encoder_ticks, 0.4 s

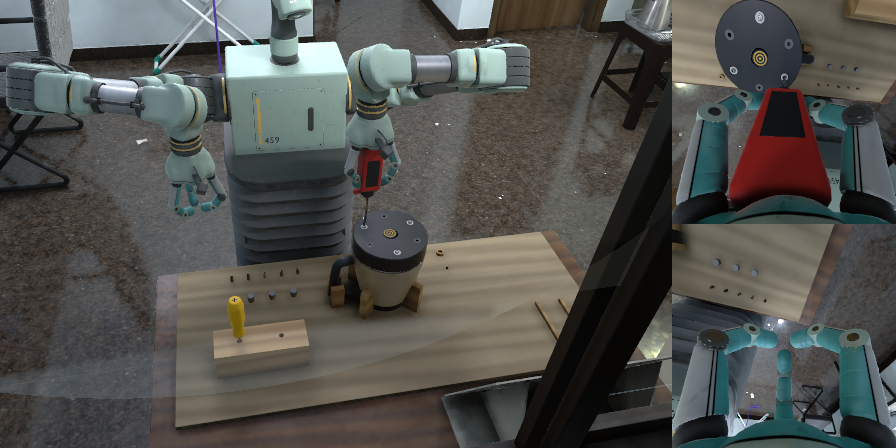R joints 128 50 -105 131 -96 104 -33, 343 -216 276, 0 0 -100, -24 -97 0, 17, tips 0 -17 132, 14 8 132, -14 8 132. L joints 123 36 -89 120 -95 116 -5, 352 135 336, 0 1 -100, 61 -79 0, 37, tips 0 29 145, 29 -13 145, -12 -14 144. Torso joints 303. Base. Camera 1312 -103 1046, -75 14 -65, 16 99 3
3503,2621,854,3536,961,3235,1676,17,0,-17,132,14,8,132,-14,8,132,3445,2458,1040,3418,962,3366,1994,37,0,29,145,29,-13,145,-12,-14,144,303,0,0,2048

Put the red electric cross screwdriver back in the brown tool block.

3504,2622,854,3537,962,3235,1677,17,0,-17,132,15,8,132,-14,8,132,3452,2455,1041,3413,962,3374,2010,21,1,1,131,-13,16,111,9,-7,132,303,0,0,2048
